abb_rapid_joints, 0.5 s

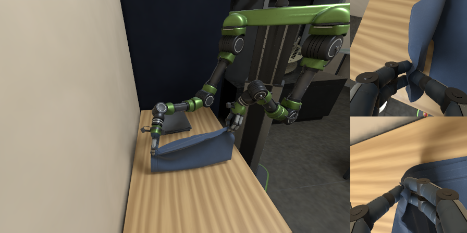R joints 24 27 73 50 -61 111, 729 -393 154, 40 6 -92, -77 -52 -37, 0, tips 0 -13 145, 12 2 147, -12 2 146. L joints -34 9 124 29 -107 89, 464 -69 258, 52 -11 -85, -58 -78 -25, 0, tips 0 9 144, 12 -5 147, -12 -5 147. Torso joints 683. Base. Camera 1194 83 761, -71 -49 -51, -55 84 -4
T_ROB_R: MoveAbsJ [23.7,27.3,73.1,50.1,-60.9,111.0], vmax, fine, tool0;
T_ROB_R: g_MoveTo 0.0;
T_ROB_R: Set_thumb [0.0,-13.2,144.6];
T_ROB_R: Set_index [11.5,2.1,146.5];
T_ROB_R: Set_middle [-11.5,2.1,146.5];
T_ROB_L: MoveAbsJ [-34.4,8.6,124.4,29.1,-106.9,89.0], vmax, fine, tool0;
T_ROB_L: g_MoveTo 0.0;
T_ROB_L: Set_thumb [0.0,9.1,144.5];
T_ROB_L: Set_index [11.5,-4.8,146.7];
T_ROB_L: Set_middle [-11.5,-4.8,146.5];
Set_torso [682.7];
Set_base [0.0,0.0,0.0];

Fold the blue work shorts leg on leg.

T_ROB_R: MoveAbsJ [28.3,23.5,75.2,58.1,-61.5,105.1], vmax, fine, tool0;
T_ROB_R: Set_thumb [0.0,8.2,133.6];
T_ROB_R: Set_index [11.5,-15.3,136.7];
T_ROB_R: Set_middle [-11.5,-15.9,136.9];
T_ROB_L: MoveAbsJ [-46.1,4.8,125.3,18.9,-101.3,92.3], vmax, fine, tool0;
T_ROB_L: Set_thumb [0.0,-12.0,132.8];
T_ROB_L: Set_index [11.5,13.1,137.1];
T_ROB_L: Set_middle [-11.5,12.1,138.1];
Set_base [-0.1,-0.2,0.0];
